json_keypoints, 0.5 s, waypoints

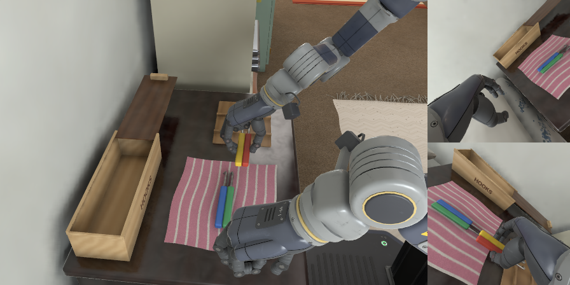R 440 -9 59, -1 -1 -100, 100 -1 -1, 25, tips 15 24 124, 24 65 125, 6 65 125, -10 43 56, -22 42 51. L 412 350 160, 0 0 -100, -98 19 0, 39, tips 15 -19 125, 24 -73 125, 6 -73 125, -10 -40 66, -21 -39 60. Base. Camera 443 651 626, 7 -76 -64, -100 -10 0
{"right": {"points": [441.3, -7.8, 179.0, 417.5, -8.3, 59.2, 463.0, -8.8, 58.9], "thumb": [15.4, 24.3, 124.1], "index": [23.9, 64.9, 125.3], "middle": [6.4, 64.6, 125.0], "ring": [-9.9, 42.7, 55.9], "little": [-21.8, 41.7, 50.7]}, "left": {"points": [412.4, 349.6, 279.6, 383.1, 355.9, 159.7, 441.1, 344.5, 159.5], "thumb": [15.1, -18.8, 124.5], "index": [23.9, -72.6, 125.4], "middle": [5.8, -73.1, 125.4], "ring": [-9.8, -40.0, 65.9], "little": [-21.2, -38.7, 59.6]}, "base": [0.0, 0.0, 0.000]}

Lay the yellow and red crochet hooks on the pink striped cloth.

{"right": {"points": [463.8, 103.1, 177.9, 447.9, 103.0, 58.0, 478.8, 102.8, 57.9], "thumb": [16.8, 36.2, 121.0], "index": [22.9, 58.2, 124.1], "middle": [6.0, 59.1, 123.0], "ring": [-10.1, 43.0, 55.8], "little": [-21.4, 41.7, 50.7]}, "left": {"points": [412.8, 347.6, 275.0, 388.3, 353.1, 154.9, 438.2, 343.0, 155.1], "thumb": [15.1, -22.9, 124.0], "index": [23.9, -70.6, 124.9], "middle": [6.3, -71.0, 124.9], "ring": [-9.8, -40.2, 65.7], "little": [-21.3, -39.0, 59.3]}}
